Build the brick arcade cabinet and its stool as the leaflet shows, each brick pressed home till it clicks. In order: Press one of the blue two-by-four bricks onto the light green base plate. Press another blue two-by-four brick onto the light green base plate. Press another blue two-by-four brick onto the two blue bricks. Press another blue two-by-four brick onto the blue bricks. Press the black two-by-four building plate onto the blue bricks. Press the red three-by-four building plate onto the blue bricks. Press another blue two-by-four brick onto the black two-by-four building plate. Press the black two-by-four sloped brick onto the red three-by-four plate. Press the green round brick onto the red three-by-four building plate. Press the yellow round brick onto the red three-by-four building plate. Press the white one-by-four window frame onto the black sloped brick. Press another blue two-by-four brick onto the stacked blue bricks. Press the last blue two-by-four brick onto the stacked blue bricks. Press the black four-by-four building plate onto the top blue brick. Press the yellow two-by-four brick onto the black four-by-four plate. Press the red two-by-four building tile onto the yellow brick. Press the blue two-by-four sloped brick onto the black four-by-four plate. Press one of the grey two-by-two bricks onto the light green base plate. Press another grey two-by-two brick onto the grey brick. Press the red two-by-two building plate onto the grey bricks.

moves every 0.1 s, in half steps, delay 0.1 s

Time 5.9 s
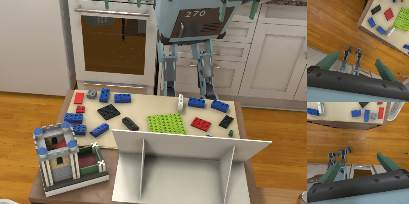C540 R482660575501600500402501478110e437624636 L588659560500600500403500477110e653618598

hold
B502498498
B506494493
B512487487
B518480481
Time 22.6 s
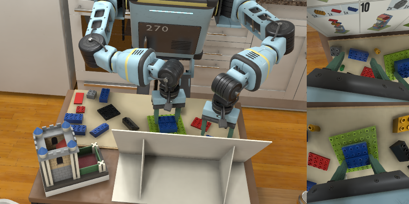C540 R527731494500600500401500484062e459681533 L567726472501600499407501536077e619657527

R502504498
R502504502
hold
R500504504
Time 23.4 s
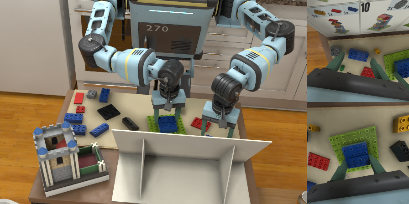C540 R527731494500600500401500484062e459682533 L568726472501600499407501536077e619657527

hold
R500512500
R500520500
R500532500
R500542500
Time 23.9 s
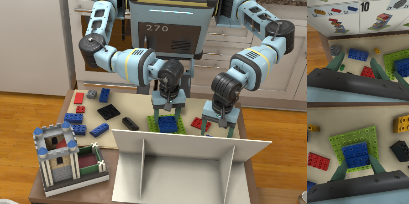C540 R527732494500600499401500484063e459682533 L567725472501600499407501536077e619657527

R500538500
R500536500
R500524500
R500510500
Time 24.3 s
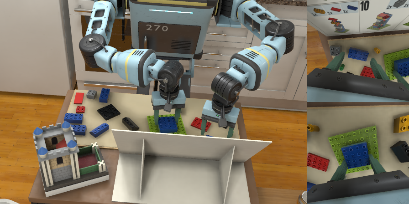C540 R527732494500600499401500484062e459682533 L567726472501600499407501536077e619658527

R500508500
R500506500
hold
hold
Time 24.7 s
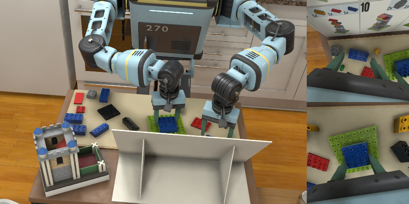C540 R527732494500600499401500484062e459682533 L568726472501600499407501536077e619657527

R500504500 L498508500
R500500500502500502512 L498514502
L498524502500498498500
L500530500
L500528500
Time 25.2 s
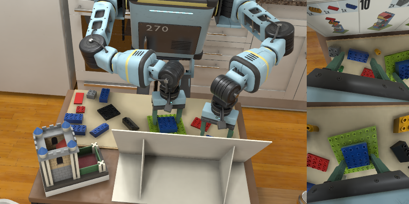C540 R527732494500600500401500484074e459682533 L567729472501600499406501535077e618660527

L500518500500500500460
L500510500500500500460
L500502500500500500460
L500500500500500500490
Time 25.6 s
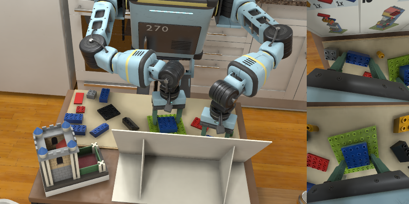C540 R527731494500600500401500484074e459682533 L567733472501600499406502535063e618661527

R500500500 L500500500500500500490
R500490500 L500490500500500500490
R500478502 L496478502500504500500
R491462507500492498500 L481462509500518500500
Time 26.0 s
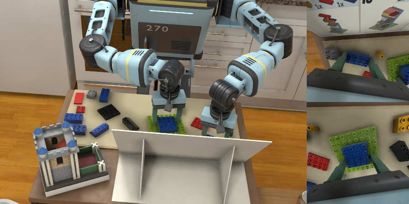C540 R527729495500600500401500484074e459681532 L567730472501600499407502536062e618660527

R475454514500482498503 L465456518500534500500
R446460530500466500500e435478506 L444460528500548498500e478474496
R421474547500452500500 L429470535502558498500e464480492
R406488554500444500500 L423480539502564498500e463490491
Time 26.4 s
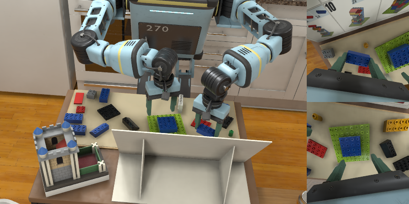C540 R514721502500600500410500456077e446677534 L554721479502600499428502569062e614655526

R406498554500438500500 L421484539502566500500e459492491
R408504554502436502500 L423490539502564500500e455494491
R410504552502438502500 L423492539502562500500e449496490
R410506554502438500500 L429504537502554498500
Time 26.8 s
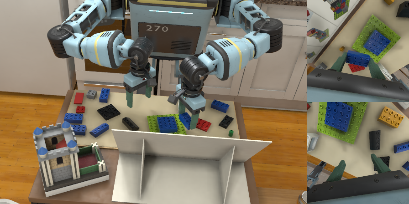C540 R497721512500600500435500424077e426678543 L539719486502600500463501593062e604654524

R410506554502436500500 L438512530502542500500
R408508554502440500500 L463520517502524500500
R412508552500444500500 L488522505
R425512547500454502500
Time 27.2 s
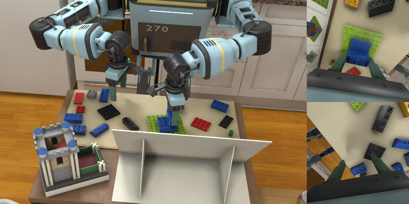C540 R477722524501600500475500403077e407678558 L530723490502600500483500599062e598657523

R439514536502468502500 L502506500
R460516523502480500500
R481514511500488500500
R492508503
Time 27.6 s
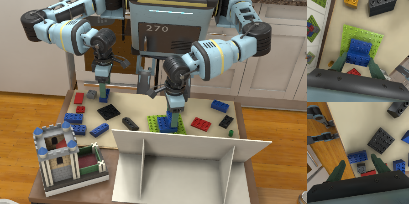C540 R468725530501600500493500400077e400678567 L531724490502600500482500598062e598657523

hold
hold
hold
L500504500498500502500
L498508500496500506500
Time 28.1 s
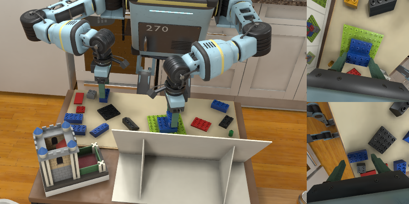C540 R467726530500600500493500400077e399678567 L531724490502600500482501598062e598657523

L498510500
L500508502
hold
L498506504
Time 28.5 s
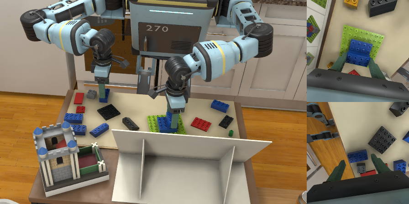C540 R467726530500600500493500400077e399678567 L530725491499600498482502598062e600658523

L498504502
L498504500
L498504498
L500504496
hold
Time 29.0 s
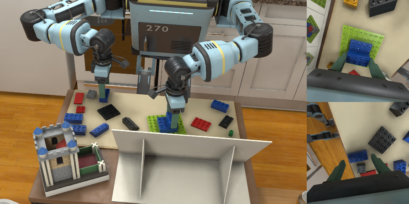C540 R467726530500600500493500400077e399678567 L530725490500600499482501598062e599658523

L502504498
L502504500
L502504502
hold
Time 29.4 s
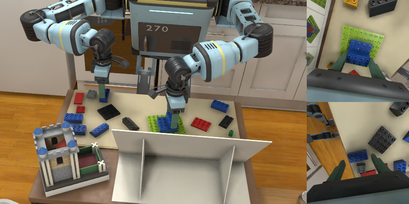C540 R467726530500600500493500400077e399678567 L530725490499600498482501598062e600658523

L500506500
L500512500
L500520500
L500532500
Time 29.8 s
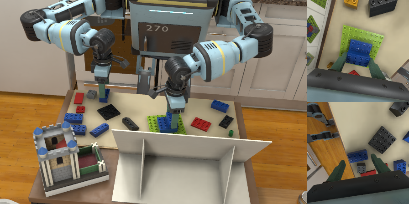C540 R467725530500600500493500400077e399678567 L530725490499600498482502598062e600658523

R500502498 L500542500
L500538500
hold
L500524500e498502500
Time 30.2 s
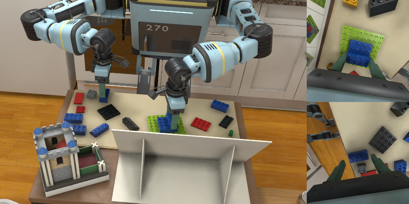C540 R468726530500600500493500400077e399678567 L530726490499600498483502598062e599659523

L500510500
L500508500
hold
hold
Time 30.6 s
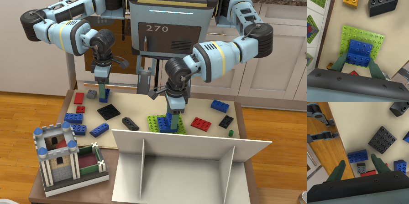C540 R467726530500600500493500400077e399678567 L530726490499600498483502598062e600658523

hold
R500506500 L500504500
R500514500 L500502500500500498512
R500526500 L500500500
R500532500
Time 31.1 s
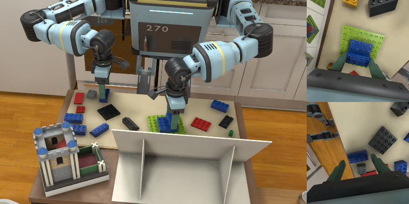C540 R467729530500600500493500400077e399679568 L530726490500600498483502598074e599658523

R502528500
R502520500500500500460e502500498
R500510500500500500460
R498502500500500500460
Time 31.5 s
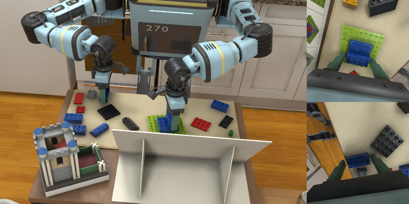C540 R468733530500600500493500400069e399680568 L530726490500600498483502598074e599658523

R500500500500500500460
R500498500500500500490 L500498500
R500488500500500500490 L500490500
R504478498500498500490 L504478500500502500500
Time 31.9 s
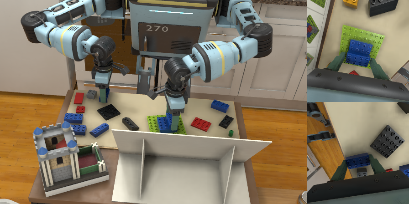C540 R468733530500600500493500400062e399680568 L530726490500600498483502598074e599658523

R525472492500496500500 L518466505500508500500
R551472481502494500500 L537460509500516498503
R579478461502492502500 L573478513500528498500e567484513
R594484442500490500500 L601504519502540498500e597492523
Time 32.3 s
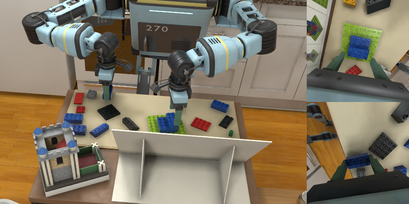C540 R475727527500600501497501400062e408679557 L536718492500600498492502600077e608654525

R601484431498488500500 L615522522502550500500
R599482427498488500500 L617526522502554500500
R596482422500488500500 L615530522500552498500
R594482420500486498500 L609528520500548496500e589512546
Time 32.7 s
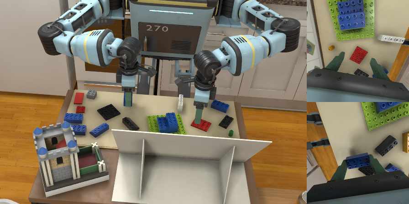C540 R499723510499600501506501400062e429678541 L564724497500600498533502594077e631657533

R594482422498486498500 L593526516502538498500e571506543
R589486424498488500500 L575520513502528498500
R577496433498492500500 L551514510500518498500
R560508448498494498500 L532508506500510498500
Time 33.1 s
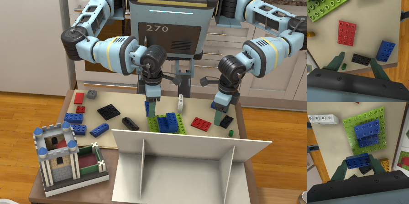C540 R518720494499600501515501401062e452675533 L581728500501600499553501585077e644658540

R532518468
R511522487 L502500500
R498516498
R498506500500500500500
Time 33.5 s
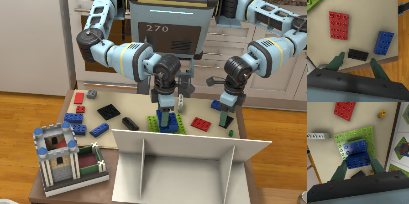C540 R522724490500600500517500401062e457676532 L582729500501600499555500584077e645659541

hold
hold
hold
hold
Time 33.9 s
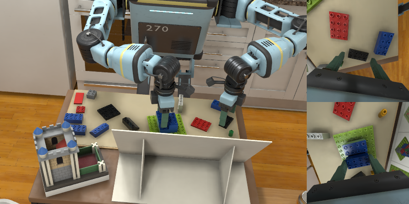C540 R522724490500600501517501401062e457676532 L582729500502600499555500584077e645659541

hold
R504506500e502494498
R508512501498500502500
R506512500
R504510500
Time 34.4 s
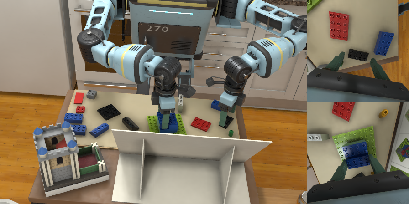C540 R523726490499600500517500401062e458676532 L582729500502600499555500584077e645659541

R502506500
R504504500
R502506502
R500504502
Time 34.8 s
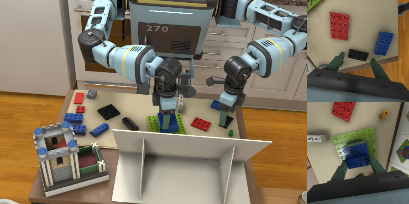C540 R524726490499600499516500401062e458676532 L582729500502600499555500584077e645659541

R498504502
R496504502
R496504500
R496504498
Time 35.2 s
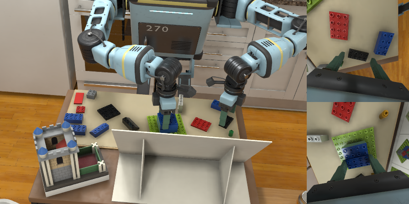C540 R524726490500600499517499401062e458676532 L582729500501600499555500584077e645659541

R498504496
R500504496
R500504498
R498506500
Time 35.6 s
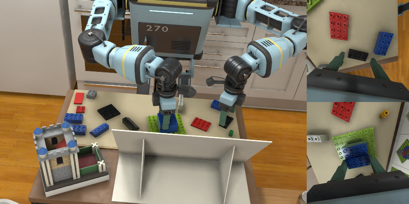C540 R524726490499600500517500401062e459676532 L582729500502600499555500584077e645659541

R498512500
R498520500
R498532500
R498542500
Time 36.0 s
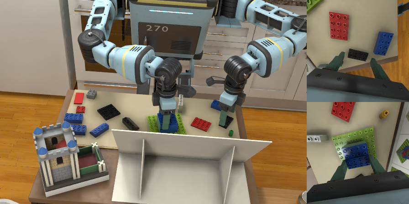C540 R524727490500600499517499401063e458677532 L582728500502600499555500584077e645659541

R498538500
R498536500
R498524500
R498510500
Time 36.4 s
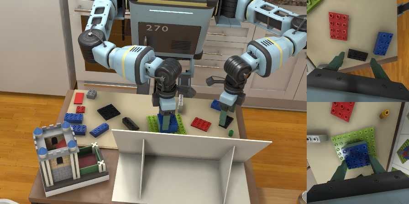C540 R524727490500600499517499401062e458677532 L582729500502600499555500584077e645659541

R500508500
hold
hold
hold
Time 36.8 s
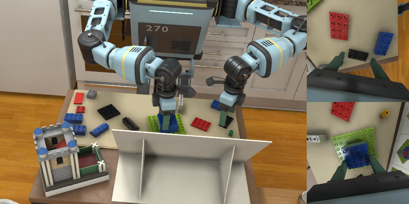C540 R524727490500600499517499401062e458677532 L582729500502600499555500584077e645659541

R500504500 L500512500500500504500
R500502500502500500512 L500524502500500506500
R500500500 L500528502
L500524500502500502460
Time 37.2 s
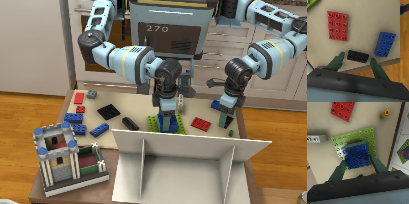C540 R524727490500600500517500401074e458677532 L582732500499600499555502584077e646661542

L500516500502500500460
L500506502500500500460
hold
hold
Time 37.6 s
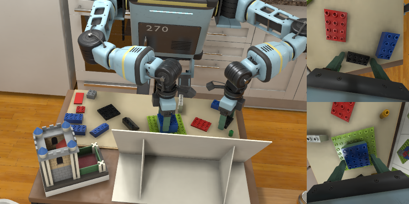C540 R524727490500600500517500401074e458677532 L582734500499600499555501584072e646662542

L500504500500500500460
L500502498500500500490
L500502498500500502490
R500500500 L500500498500500502490
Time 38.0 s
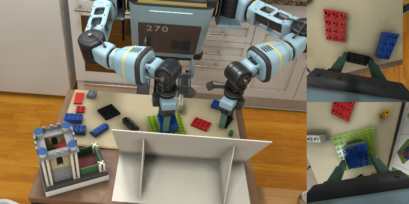C540 R524727490500600500517500401074e458677532 L582734500499600500555501584063e646662542

R500490500 L500492500
R498478500 L494480498498502500500
R486462499500502500500 L470466492498512498500e475478482
R466456496500502500470 L441460486500524498500e454476467
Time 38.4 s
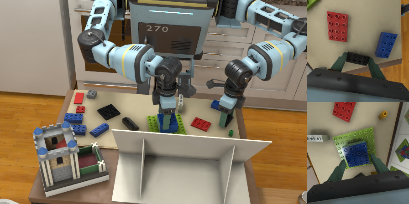C540 R523722490499600500516500401074e457675532 L580730500499600499558502582063e644660540

R432468491500504500500 L411462476500536498500e429480453
R405486489500506500500 L392466470500546498500e411484448
R387500486500508500500 L380466468498554500500e399488449
R383512486502508500500 L378470470498556500500e389488454
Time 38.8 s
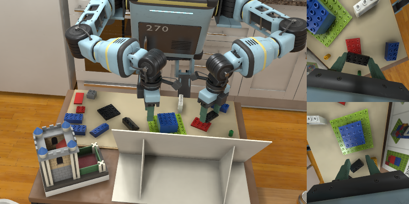C540 R504718488499600500512500401044e443673535 L558722494499600499581501558063e626656530

R385514486500508500500 L380472468498554500500
R385516486500508500500 L384476468498550500500
R385518486500510500500e432502533 L399488475500540500500
R385516486500510500500 L419498478498530500500
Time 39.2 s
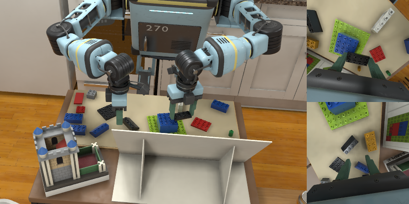C540 R475722484500600500504500400044e426674542 L531717487500600499597501522063e601656524

R389514486500508500500 L455514487498516500500
R393516487500506500500 L484522495
R409514488500506500500 L500516498
R426510491 L502506500500500500500
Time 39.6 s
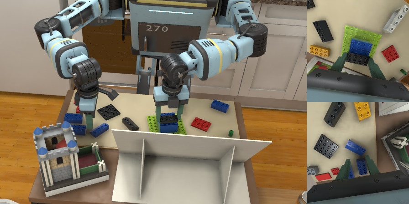C540 R456725482500600500500500400044e416675549 L527720486499600499598501518063e595658523

R450506495500502500500
R470504496500502500500
R488502497
hold
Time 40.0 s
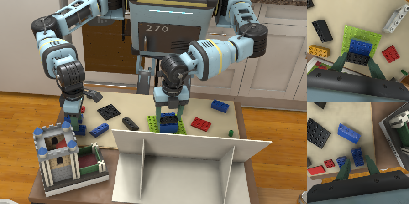C540 R448726481500600500499500400044e414676551 L527720486500600499598501518063e595658523

R500500500 L500500500
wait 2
L500504502502500502500
L502508504502500504500
L502510502
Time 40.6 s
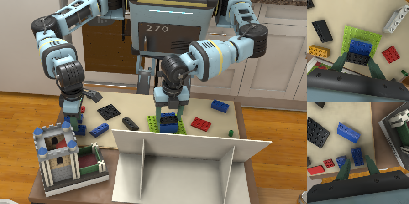C540 R448726481500600500499500400044e414676551 L527721487498600500598502518063e596659523

L500508500
L500506502
hold
hold
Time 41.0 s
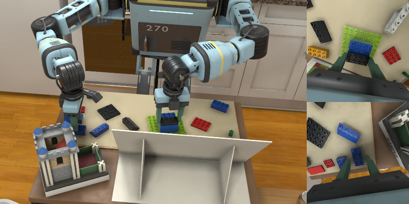C540 R448726481500600500499500400044e414675551 L527722487498600499598502518063e596660523

L498504502502500500500
L496504500
L496504498
L498504498
L502504498e502494500
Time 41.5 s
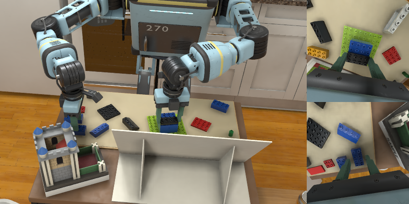C540 R448726481500600500499500400044e414676551 L527722486498600500598502518063e595660523

hold
L504504500
L502504500
L500506500
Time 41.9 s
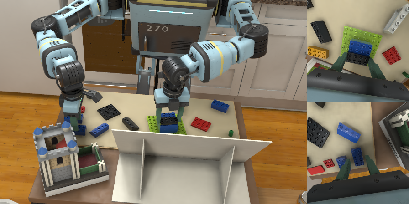C540 R448726481500600500499500400044e414676551 L527722486498600500598502518063e596659523

L500512500
L500520500
L500532500
L500542500
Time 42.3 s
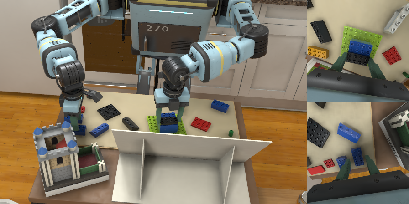C540 R448725481500600500499500400044e414675551 L527723486498600499598502518063e596659523

L500540500
L500538500
L500524500
L500512500
